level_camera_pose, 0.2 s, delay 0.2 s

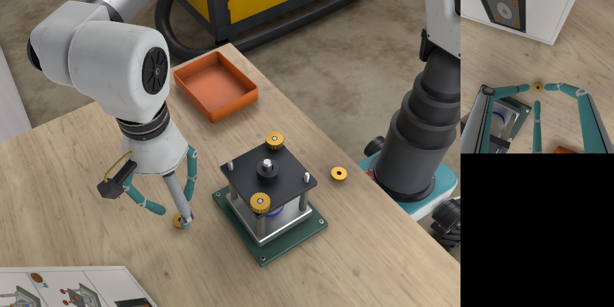R -126 542 316, 0 100 0, -50 0 87, 38, tips 0 -26 199, 22 13 199, -22 13 200. Camera 594, -6 79 61, 100 8 0
R469636329500600500450500587038t500500500i500500500m500500500

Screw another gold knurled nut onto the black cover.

R468638329500600500438500578038t500501501
